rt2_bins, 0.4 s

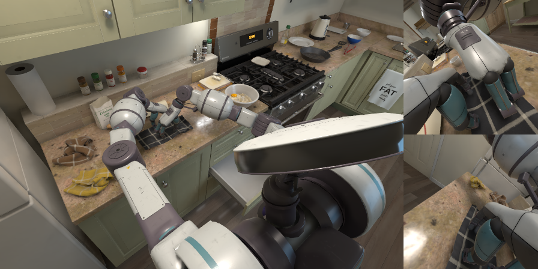R 815 -107 943, 9 0 -100, 0 100 0, 53, tips 21 21 153, 30 94 154, 6 95 155. L 903 -105 945, 1 0 -100, 0 100 0, 54, tips 21 -21 153, 30 -95 154, 6 -95 154. Base. Camera 32 287 1796, 55 -45 -71, -60 -80 4

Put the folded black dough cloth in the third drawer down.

0 128 127 125 128 128 128 140 128 128 128 128 128 128 128 128 128 128 128 126 128 128 128 139 128 128 128 128 128 128 128 128 128 128 128 128
